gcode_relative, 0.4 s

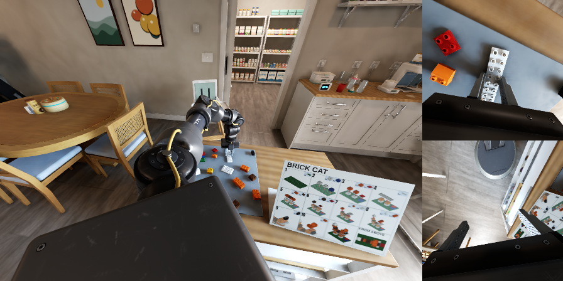R 364 -129 369, 0 0 -100, 0 100 0, 110. L 459 662 21, 0 0 -100, 93 -37 0, 31. Base. Head 67 39. Camera 84 79 690, 30 72 -63, 92 -39 0

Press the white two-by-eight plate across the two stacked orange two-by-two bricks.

T2 G91 G1 X-22.7 Y-1.9 Z27.2 A-0.2 B-0.4 C-4.4 S0.3
